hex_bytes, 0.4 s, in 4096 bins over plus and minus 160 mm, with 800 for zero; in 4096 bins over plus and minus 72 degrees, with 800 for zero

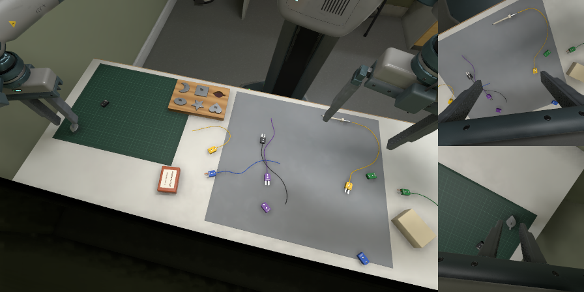R -417 519 319, 0 100 0, -99 0 -11, 36. L 313 388 227, 0 100 0, 88 0 -48, 128. Base. Camera 1359, 2 91 42, 100 -3 0

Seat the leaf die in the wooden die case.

7FC80690A800800800B7D800800800800800800000800800800
